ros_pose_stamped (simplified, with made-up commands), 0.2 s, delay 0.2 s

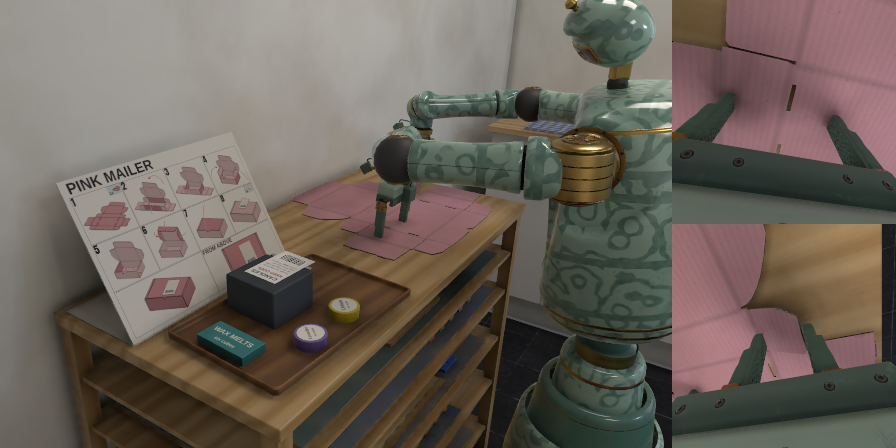R 610 -234 41, 6 8 -100, -8 -99 -9, 44. L 526 34 16, 10 0 -99, -1 -100 0, 110. Base. Camera -126 1253 606, 51 -76 -39, -83 -56 2
right_pose: {position: {x: 0.6102, y: -0.2338, z: 0.0411}, orientation: {x: -0.998, y: 0.040, z: -0.027, w: 0.042}}
right_gripper: {position: 0.0443}
left_pose: {position: {x: 0.5256, y: 0.0338, z: 0.0156}, orientation: {x: 0.999, y: -0.004, z: 0.050, w: 0.000}}
left_gripper: {position: 0.1095}
base: {forward: 0.0000, left: 0.0000, turn_left: 0.000}

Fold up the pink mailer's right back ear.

right_pose: {position: {x: 0.6118, y: -0.1785, z: 0.0654}, orientation: {x: -0.998, y: 0.039, z: -0.026, w: 0.043}}
right_gripper: {position: 0.0440}
left_pose: {position: {x: 0.5251, y: 0.0336, z: 0.0080}, orientation: {x: 0.999, y: -0.004, z: 0.048, w: -0.001}}
left_gripper: {position: 0.1100}
base: {forward: 0.0000, left: -0.0002, turn_left: 0.000}
